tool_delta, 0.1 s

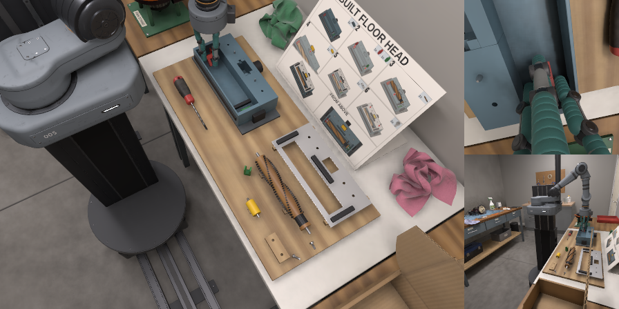R -64 823 745, 0 100 0, -51 0 -86, 30. Base. Camera 894, 0 89 45, 100 0 0

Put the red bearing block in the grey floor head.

R501501495500500500490 B500500500
